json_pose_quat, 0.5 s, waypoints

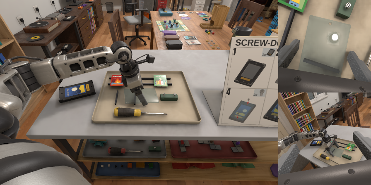R 375 -107 440, 24 96 -15, 97 -25 -5, 110. L 469 278 28, 25 -25 -93, -74 -67 -2, 98. Base. Head 34 43. Camera 108 47 431, 60 41 -68, 57 -82 0
{"right": {"position": [0.375, -0.107, 0.440], "rotation": [0.417, -0.609, -0.450, -0.503], "gripper": 0.110}, "left": {"position": [0.469, 0.278, 0.028], "rotation": [0.065, 0.899, -0.399, 0.169], "gripper": 0.098}, "base": [0.000, 0.000, 0.000], "head": [0.602, 0.750]}

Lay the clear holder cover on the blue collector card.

{"left": {"position": [0.469, 0.277, 0.028], "gripper": 0.074}, "head": [0.603, 0.749]}
